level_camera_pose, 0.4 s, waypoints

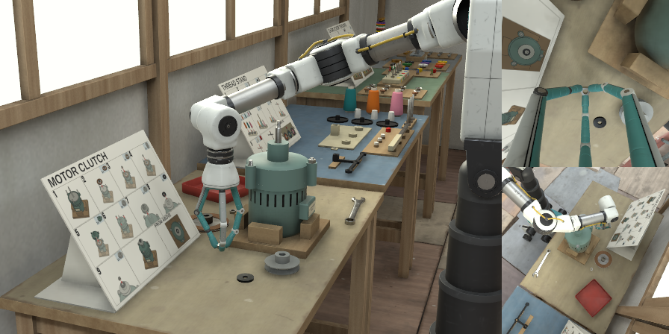R -65 659 1524, 0 100 -1, 93 -1 -37, 13, tips 0 -13 199, 11 6 199, -10 6 199. Base. Camera 696, 0 29 96, 100 -1 0
R484665631500600499593499463013t500500500i500500500m500500500 B500500500

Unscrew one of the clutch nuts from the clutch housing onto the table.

R484671631500600499593500463000t500508498i490495497m510494496
